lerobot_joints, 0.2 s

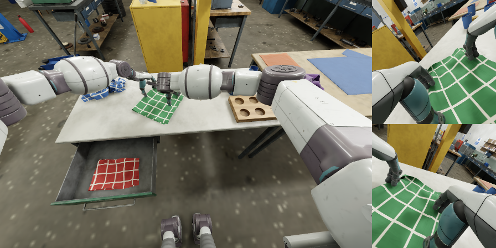R joints 95 21 -96 90 36 -83 108, 786 23 843, 4 7 -100, 88 -48 0, 80, tips 21 8 153, 30 108 155, 6 108 155. L joints 100 39 -101 72 94 -33 -4, 878 184 844, -4 -7 -100, -82 57 0, 80, tips 22 -8 153, 29 -108 154, 6 -108 154. Torso joints 491. Base. Camera 179 -7 1443, 55 -5 -84, -9 -100 0
{"right_j1.pos": 94.7, "right_j2.pos": 21.4, "right_j3.pos": -95.8, "right_j4.pos": 90.2, "right_j5.pos": 36.1, "right_j6.pos": -83.1, "right_j7.pos": 108.0, "right_grip.pos": 67, "right_thumb_x.pos": 21.3, "right_thumb_y.pos": 7.6, "right_thumb_z.pos": 153.1, "right_index_x.pos": 29.6, "right_index_y.pos": 108.0, "right_index_z.pos": 154.8, "right_middle_x.pos": 6.0, "right_middle_y.pos": 108.1, "right_middle_z.pos": 154.5, "left_j1.pos": 100.2, "left_j2.pos": 39.0, "left_j3.pos": -100.7, "left_j4.pos": 71.8, "left_j5.pos": 94.5, "left_j6.pos": -33.4, "left_j7.pos": -4.0, "left_grip.pos": 67, "left_thumb_x.pos": 21.8, "left_thumb_y.pos": -8.2, "left_thumb_z.pos": 153.1, "left_index_x.pos": 29.3, "left_index_y.pos": -108.4, "left_index_z.pos": 154.4, "left_middle_x.pos": 6.0, "left_middle_y.pos": -108.2, "left_middle_z.pos": 154.2, "t1.pos": 490.6, "forward.pos": 0.0, "left.pos": 0.0, "turn_left.pos": 0.0}

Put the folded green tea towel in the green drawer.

{"right_j1.pos": 94.7, "right_j2.pos": 21.4, "right_j3.pos": -95.8, "right_j4.pos": 90.2, "right_j5.pos": 36.1, "right_j6.pos": -83.1, "right_j7.pos": 108.0, "right_grip.pos": 67, "right_thumb_x.pos": 21.4, "right_thumb_y.pos": 7.7, "right_thumb_z.pos": 153.1, "right_index_x.pos": 29.6, "right_index_y.pos": 107.9, "right_index_z.pos": 154.9, "right_middle_x.pos": 5.9, "right_middle_y.pos": 108.6, "right_middle_z.pos": 154.5, "left_j1.pos": 100.1, "left_j2.pos": 39.0, "left_j3.pos": -100.7, "left_j4.pos": 71.7, "left_j5.pos": 94.4, "left_j6.pos": -33.3, "left_j7.pos": -4.1, "left_grip.pos": 67, "left_thumb_x.pos": 21.8, "left_thumb_y.pos": -7.8, "left_thumb_z.pos": 153.1, "left_index_x.pos": 29.3, "left_index_y.pos": -108.2, "left_index_z.pos": 154.4, "left_middle_x.pos": 6.1, "left_middle_y.pos": -108.0, "left_middle_z.pos": 154.2, "t1.pos": 490.6, "forward.pos": 0.0, "left.pos": -0.2, "turn_left.pos": 0.0}
